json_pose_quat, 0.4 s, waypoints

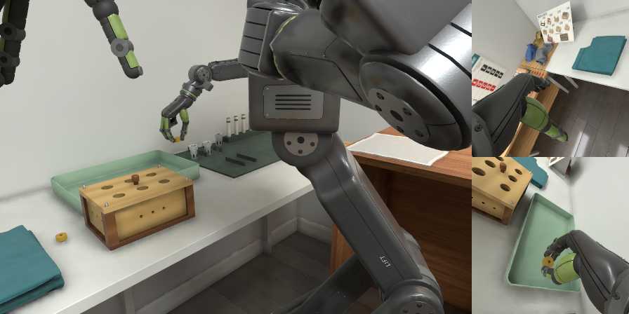R 420 -266 903, -1 0 -100, 74 67 0, 17, tips 15 31 124, 23 62 125, 6 62 125, -10 42 56, -22 42 51. L 202 480 1175, -1 0 -100, -94 -34 1, 96, tips 15 12 123, 21 -106 124, 4 -106 125, -13 -107 122, -28 -104 102. Base. Camera -26 768 1192, 22 -92 -31, -97 -22 -3
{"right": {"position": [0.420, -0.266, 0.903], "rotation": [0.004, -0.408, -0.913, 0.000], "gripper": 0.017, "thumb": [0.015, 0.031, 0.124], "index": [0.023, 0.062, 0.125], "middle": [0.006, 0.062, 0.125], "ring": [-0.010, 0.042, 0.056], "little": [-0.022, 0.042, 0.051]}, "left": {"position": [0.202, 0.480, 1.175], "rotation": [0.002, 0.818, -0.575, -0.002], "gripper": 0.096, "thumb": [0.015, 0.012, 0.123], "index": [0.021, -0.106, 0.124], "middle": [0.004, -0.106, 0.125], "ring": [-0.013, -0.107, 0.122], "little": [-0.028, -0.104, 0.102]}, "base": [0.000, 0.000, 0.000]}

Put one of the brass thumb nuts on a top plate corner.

{"right": {"position": [0.460, -0.129, 0.908], "rotation": [0.001, -0.252, -0.968, -0.001], "gripper": 0.002, "thumb": [0.017, 0.050, 0.118], "index": [0.023, 0.054, 0.122], "middle": [0.006, 0.054, 0.122], "ring": [-0.010, 0.042, 0.057], "little": [-0.021, 0.042, 0.050]}, "left": {"position": [0.202, 0.480, 1.174]}}
